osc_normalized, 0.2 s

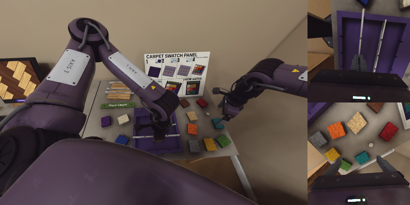R 500 -203 943, 0 0 -100, 100 -4 0, 110. L 284 75 894, -3 5 -100, 90 43 0, 3. Base. Head 22 55. Camera 123 24 1431, 54 22 -82, 37 -93 0

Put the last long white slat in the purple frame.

[0.001, 0.004, 0.000, 0.000, 0.000, 0.000, -1.00, -0.002, -0.005, -0.051, 0.000, 0.000, 0.000, 0.99, 0.000, 0.000, 0.000, 0.000, 0.000]
